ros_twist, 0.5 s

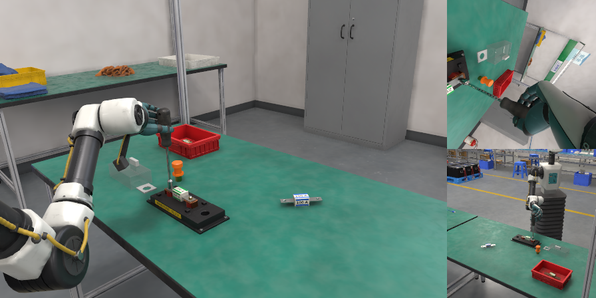R 652 -344 219, 69 -62 -36, 65 76 -6, 25, tips 15 27 124, 20 67 125, 4 67 125, -12 65 122, -28 63 109. Base. Camera -294 -554 513, 93 6 -35, 4 -100 -4

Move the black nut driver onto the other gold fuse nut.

twist: {linear: {x: 0.003, y: 0.003, z: -0.003}, angular: {x: -0.01, y: 0.00, z: -0.11}}
gripper: {position: 0.010}
thumb: {thumb_x: 0.000, thumb_y: 0.000, thumb_z: 0.000}
index: {index_x: 0.000, index_y: 0.000, index_z: 0.000}
middle: {middle_x: 0.000, middle_y: 0.000, middle_z: 0.000}
ring: {ring_x: 0.000, ring_y: 0.000, ring_z: 0.000}
little: {little_x: 0.000, little_y: 0.000, little_z: 0.000}
cmd_vel: {linear: {x: 0.000, y: 0.000}, angular: {z: 0.000}}
